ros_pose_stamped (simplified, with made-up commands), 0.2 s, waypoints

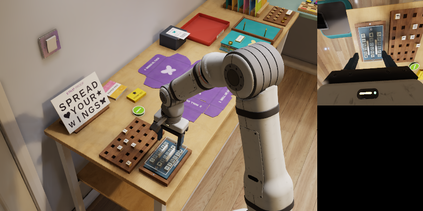R 453 -195 127, 1 0 -100, 100 -1 1, 70. Base. Camera 99 466 993, 38 -63 -68, -84 -54 2
pose: {position: {x: 0.4535, y: -0.1945, z: 0.1265}, orientation: {x: 0.711, y: 0.703, z: 0.003, w: 0.003}}
gripper: {position: 0.0700}
base: {forward: 0.0000, left: 0.0000, turn_left: 0.000}

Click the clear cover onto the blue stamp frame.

pose: {position: {x: 0.4375, y: -0.1950, z: 0.1613}, orientation: {x: 0.711, y: 0.703, z: 0.003, w: 0.001}}
base: {forward: 0.0002, left: 0.0000, turn_left: 0.000}
